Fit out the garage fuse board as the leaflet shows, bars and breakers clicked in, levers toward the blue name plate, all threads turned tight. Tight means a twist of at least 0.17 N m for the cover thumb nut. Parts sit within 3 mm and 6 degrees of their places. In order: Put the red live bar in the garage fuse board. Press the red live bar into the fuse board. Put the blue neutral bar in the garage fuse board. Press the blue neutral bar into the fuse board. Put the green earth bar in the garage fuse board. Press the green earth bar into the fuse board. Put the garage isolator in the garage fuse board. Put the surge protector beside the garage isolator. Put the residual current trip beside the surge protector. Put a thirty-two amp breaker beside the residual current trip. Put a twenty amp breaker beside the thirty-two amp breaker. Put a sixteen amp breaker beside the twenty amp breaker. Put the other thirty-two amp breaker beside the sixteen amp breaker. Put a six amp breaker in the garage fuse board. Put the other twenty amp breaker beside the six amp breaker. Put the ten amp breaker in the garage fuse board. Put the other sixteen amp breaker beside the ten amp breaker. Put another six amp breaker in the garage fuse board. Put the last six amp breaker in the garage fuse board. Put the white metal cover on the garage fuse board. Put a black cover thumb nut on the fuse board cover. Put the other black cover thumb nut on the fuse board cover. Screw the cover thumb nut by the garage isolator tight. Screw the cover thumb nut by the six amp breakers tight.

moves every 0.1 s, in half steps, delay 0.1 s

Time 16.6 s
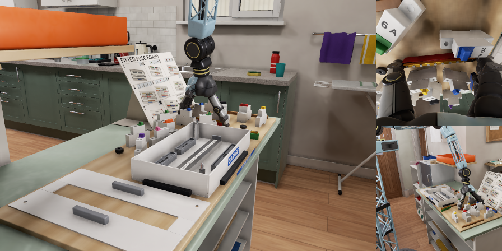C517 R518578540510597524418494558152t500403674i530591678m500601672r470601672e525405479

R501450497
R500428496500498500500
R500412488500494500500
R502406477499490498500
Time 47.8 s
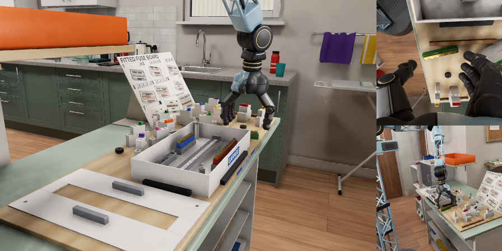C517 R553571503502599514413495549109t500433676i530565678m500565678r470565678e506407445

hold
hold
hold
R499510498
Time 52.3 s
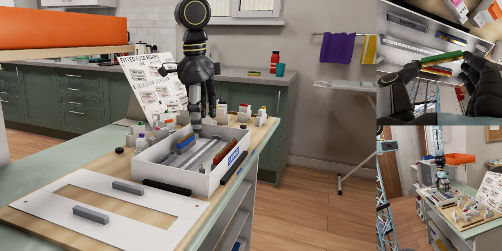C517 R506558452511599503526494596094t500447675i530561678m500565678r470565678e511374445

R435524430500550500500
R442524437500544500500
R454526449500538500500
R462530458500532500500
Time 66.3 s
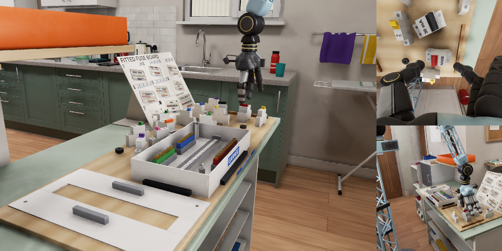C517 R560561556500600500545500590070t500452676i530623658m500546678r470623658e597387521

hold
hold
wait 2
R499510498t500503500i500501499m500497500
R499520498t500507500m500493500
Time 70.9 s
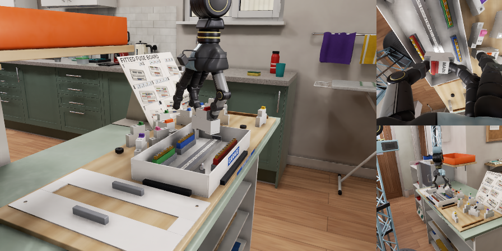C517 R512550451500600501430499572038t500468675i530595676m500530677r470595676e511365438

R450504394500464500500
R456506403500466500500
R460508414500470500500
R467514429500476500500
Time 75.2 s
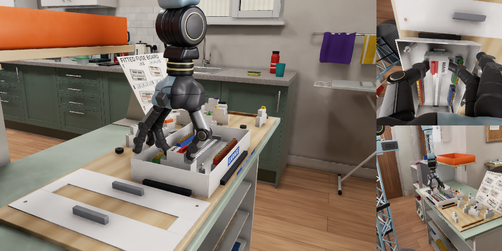C517 R497566420499600501409499541038t500467675i530595676m500529678r470595676e501381409

R500492500t500499500m500500499
R500482500m500500499
R500466507502500499500t500500499m500500499
R497450518502502499500t500500499m500501500
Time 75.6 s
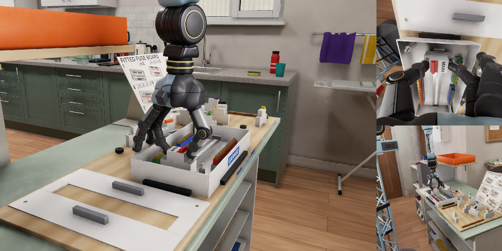C517 R497564420499600501409499541042t500465676i530595676m500531677r470595676e502377410

R494444539503506498500t500496500i500504498m500505501r500504498
R487450567503510498500t500491501i500515492m500509501r500516491
R484468592506512499500t500488501i500520488m500512501r500520488
R479486610508514497500t500489500i500519488m500511500r500516490
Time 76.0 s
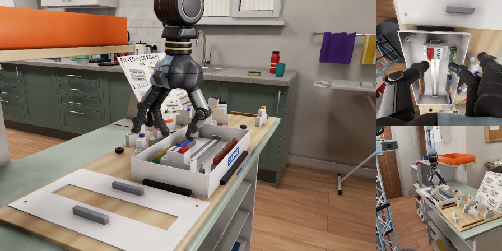C517 R495553429500600503411498545053t500460676i530604672m500536678r470604672e506368423

R476500616508516497500t500494500i500515489r500514490
R476504621508518497500r500510492e526514606
R479506621509516499500i500506495r500508494e526518595
R478506620511516498500e526520583
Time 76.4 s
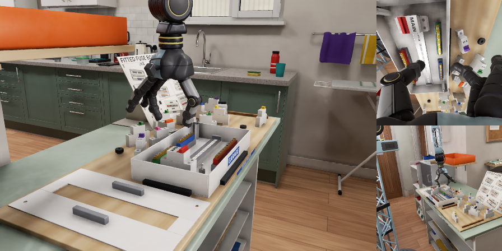C517 R491553453502600509416497555069t500453676i530622659m500545678r470621660e511370443

R477506618511516498500i500502498r500502498
R477504614509516499500
R480506607510514501500
R483512593508512502500
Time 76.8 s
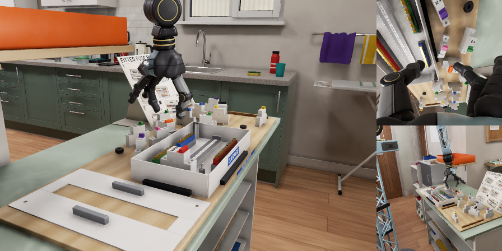C517 R486554476505599515423494563070t500453676i530624657m500546678r470624657e516375458

R484518573507510500500i500501500
R487524555506508501500
R492528533
R496524517
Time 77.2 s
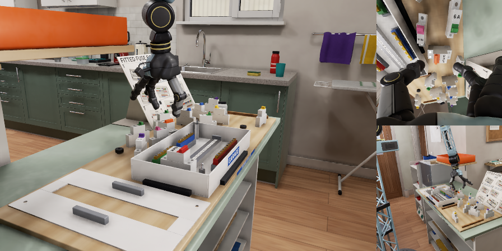C517 R483558491506598518427492568070t500453676i530625656m500546678r470624657e518382463

R499516503
R500506500
hold
hold
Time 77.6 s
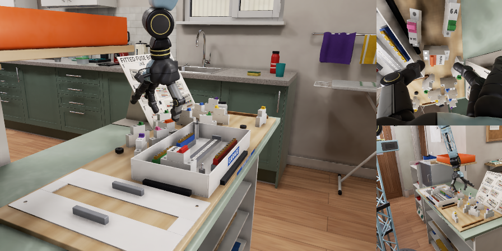C517 R483561492505598519427491568070t500453676i530625657m500546678r470624657e517384463

hold
hold
R502508499t500503500m500497500e498508501
R502520499t500507500m500493500e494518499
R503532498t500510500m500490500e490532495
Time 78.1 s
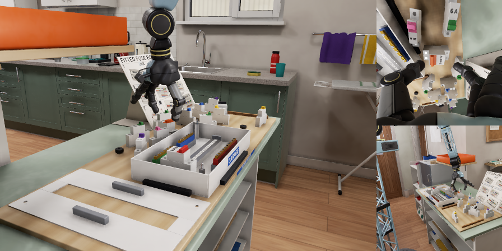C517 R483562492505598519427491568067t500454676i530625657m500544678r470624657e517386463

R505538497503500501500t500511500m500489500e488532489
R505532497503500501500t500511500m500489500e489530490
R503520498t500507499i500499501m500490498r500498502
R500508500t500501500i500499500m500500501r500501500
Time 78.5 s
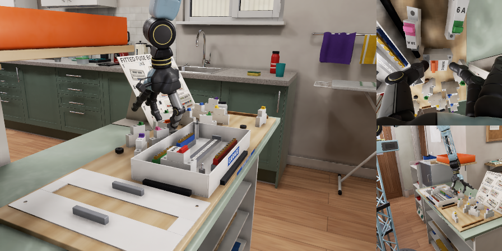C517 R484569491505598520427490568043t500466676i530625657m500532678r470624657e515391462

Rt500507498i500499501m500489497r500499501
Rt500518495i500496503m500472491r500493506
Rt500528490i500495504m500458481
Rt500528490i500492506m500458481r500492506
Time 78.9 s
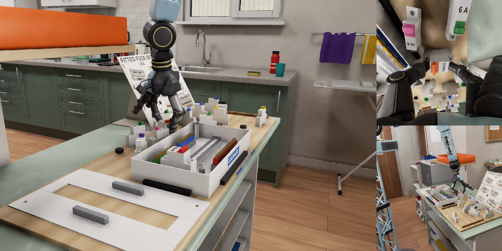C517 R484569491505598519427491568039t500467675i530621661m500530677r470621660e515392462

Ri500492506m500459482r500492506
Rt500526491i500492506m500461483r500492506
Rt500524492i500492505m500463485r500492505
Ri500492505m500464485r500492505
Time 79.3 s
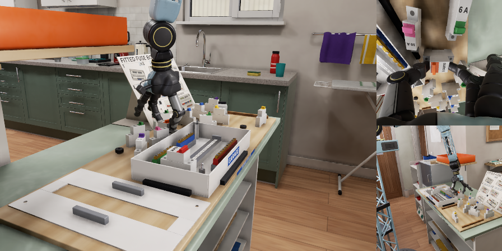C517 R484569491505598519427491568038t500468675i530611668m500530677r470611668e515392462

R500494500t500523493i500492505m500465486r500492505
R500484500t500522493i500492505m500466487r500492505
R501462497r500493504
R502434492m500467487r500496502
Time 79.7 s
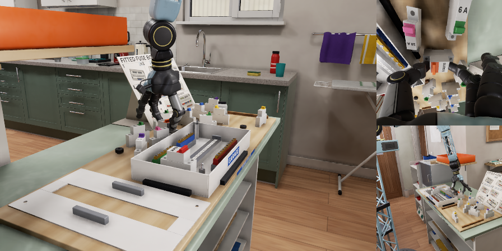C517 R484567491505598519427490568038t500468675i530601674m500530677r470601674e515389461

R508414479500496500500
R513410461500494500500t500521493r500498500
R519424436499490498500
R524444410499486498500m500468488r500497501
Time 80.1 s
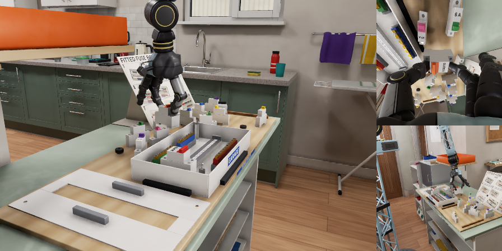C517 R486551486504598520425490566038t500468675i530599675m500530677r470597675e516371454

R528468398499484498500e477454411
R529488395499486498500e471474400
R528498402499486498500e469490390
R528502405501486497500e468498376
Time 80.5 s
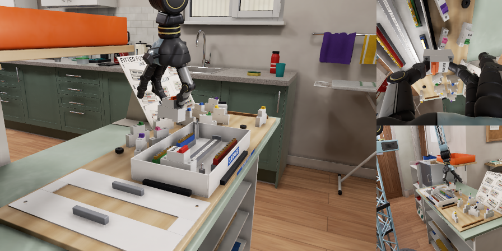C517 R491546466502598519419490558039t500468675i530599675m500530677r470595676e510365432

R525502404502484499500e472502369
R525504404500486500500
R527508408499486498500e484514364
R528510409501486497500e491518372
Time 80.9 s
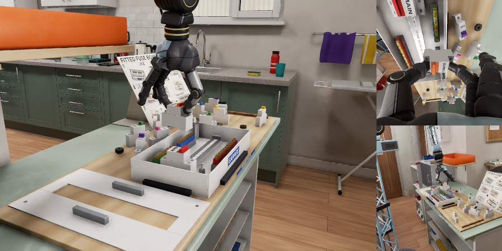C517 R496546448500598519414490549039t500468675i530599675m500530677r470595676e505366404

R526522418502488499500e494530388
R522536425500488500500e494544393
R514546447500492500500e493556417
R509550469e492556449
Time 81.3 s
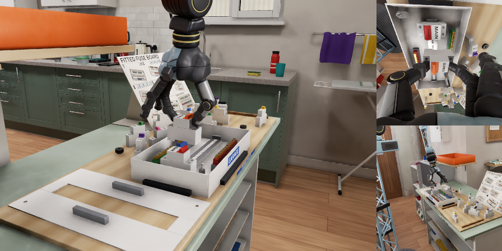C517 R501552432499598520409491541039t500468675i530599675m500530677r470595676e504374383

R504540491500498500500
R502526499
R500512500
hold
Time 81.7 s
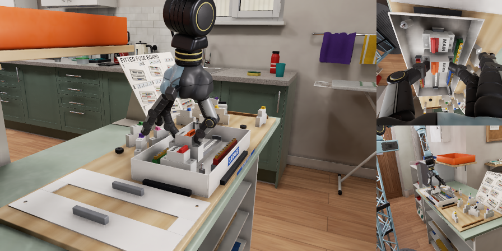C517 R502559429499598520409491540039t500468675i530599675m500530677r470595676e502381380

hold
hold
hold
hold
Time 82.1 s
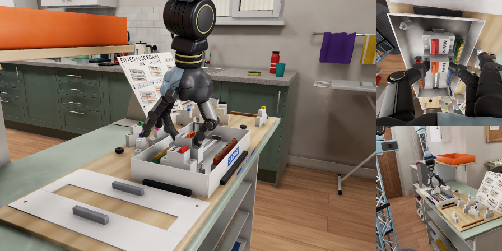C517 R502560429499598520409491540039t500468675i530599675m500530677r470595676e502381380

hold
R503504493502500503500
R503510486504500507500
R508516483505500508500
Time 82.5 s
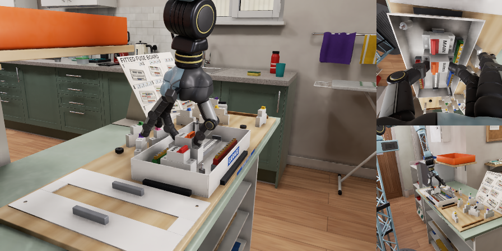C517 R502560429498598520409489540039t500468675i530599675m500530677r470595676e503384374

R507516489504500510500
R506516499
R499514503
R495508503
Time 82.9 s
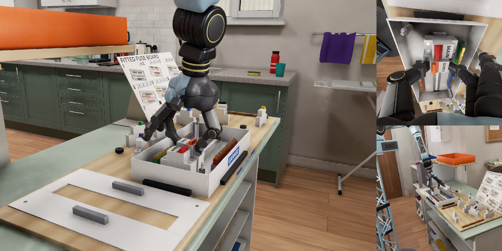C517 R503564427493597522410484540039t500468675i530599675m500530677r470595676e504391365

R492504503501500497500
R492502503496500490500
R492504505494500487500
R493508507
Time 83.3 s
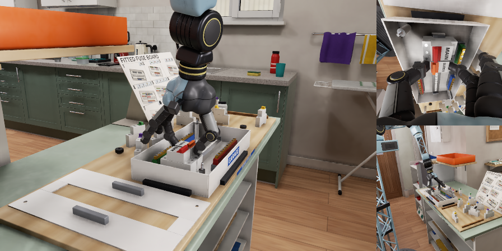C517 R501565427497598521409488540039t500468675i530599675m500530677r470595676e502388375

R498514504
R500520500
R498524501m500467487
R498524504t500522493m500466486
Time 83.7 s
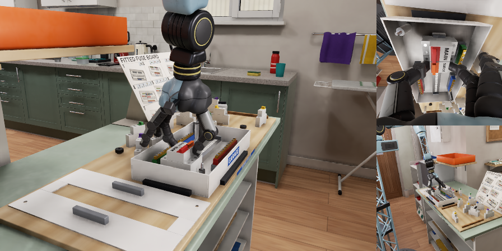C517 R501566428499598520409491540038t500469674i530599675m500530677r470595676e501387380

R499522503t500524492m500463485
R498512501t500526491m500460483
R500502500501500502500t500528491m500458482
R500494500t500528490
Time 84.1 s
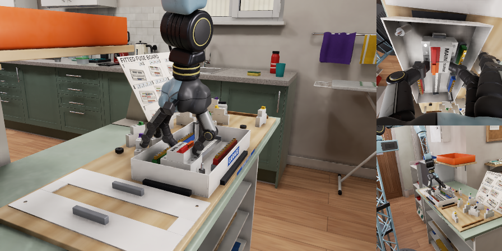C517 R501566428500598520409492540038t500468674i530599675m500529677r470595676e501387381

R500490500m500458481
R500490500
Rt500528490m500459482
Rt500527491m500461483
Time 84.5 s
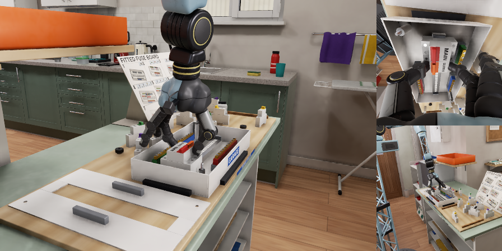C517 R501566428499598520409491540038t500468675i530599675m500529677r470595676e501387380

hold
Rt500526491m500463484
R500494500t500513497m500480494
R500496500t500500499m500499500
R500490500t500499500m500501500
R501480502
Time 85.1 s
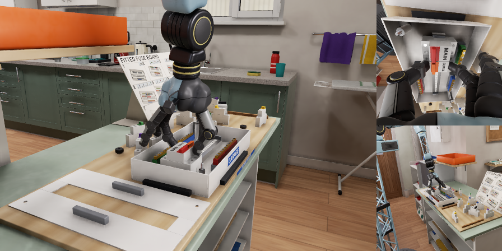C517 R501565428499598520409491540042t500465675i530599675m500531678r470595676e501386380

R505468511499496498500t500500499m500500499
R508462528498488497500m500501500e503464524
R515464554497478495500t500495500i500507496m500506500r500509496e500470542
R523476578496468493500t500491501i500514491m500510501r500519490e497484559
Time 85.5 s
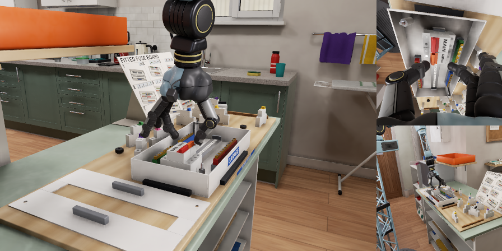C517 R502558433499598519406493533044t500465675i530601674m500532678r470597675e502379384

R528488601495458492500t500488501i500515491m500512500r500519489
R533494616493452493500i500514490m500510500r500514490
R533496625493448493500t500494500i500512490r500510492
R536498626493448493500i500509492r500509492e494526581
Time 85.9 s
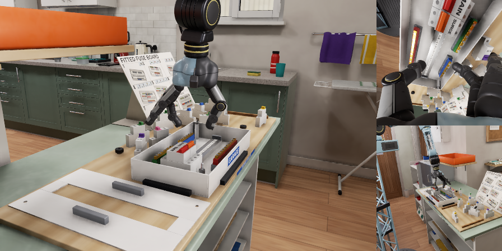C517 R508556455499599514400499501067t500454676i530618662m500544678r470617663e501381399

R533498625493448493500i500506495r500507494e496530576
R533498625491448494500
R532498626492448495500
R533500625493448497500
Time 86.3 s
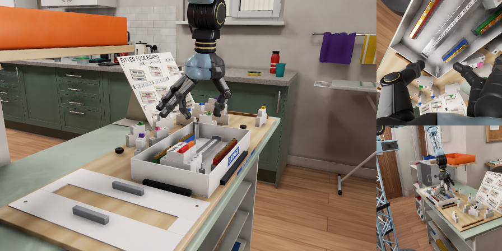C517 R515556479499600508407502465069t500453676i530624657m500545678r470624657e500387416

R533500625493448497500e508538580
R533498625493446497500
R533498625493446497500
R533498625494448499500
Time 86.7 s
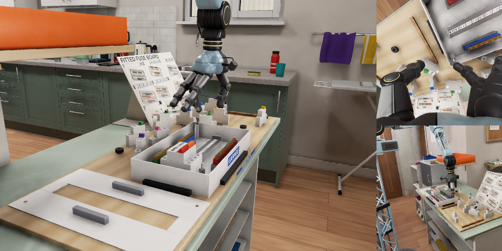C517 R521555504500600503427502432069t500453676i530624657m500545678r470624657e503395434

R533500625493448500500
R532498624494448501500
R534498623494448501500
R535496620494450501500
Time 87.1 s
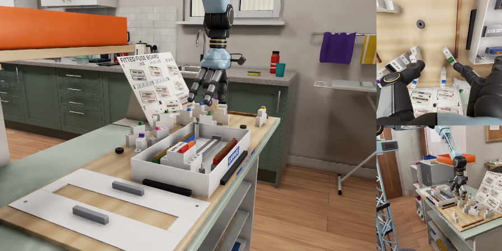C517 R528555529499600497456497410069t500453676i530624657m500545678r470624657e510402453

R532498612494452501500
R529498602495458503500
R525502588497462502500
R522504576498468504500
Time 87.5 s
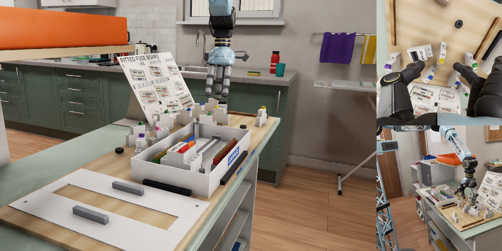C517 R534555550500600492486492401069t500453676i530624657m500545678r470624657e519409470

R516512560499474503500
R513522544499482503500
R505526527499490503500
R502524511500496500500
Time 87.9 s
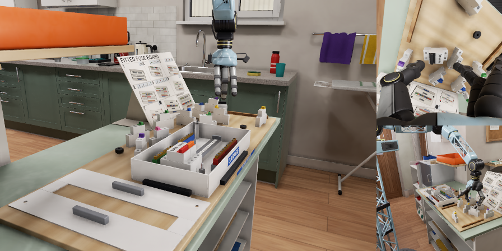C517 R537559559500600491501491400069t500453676i530624657m500545678r470624657e525415478

R501516502
hold
hold
hold
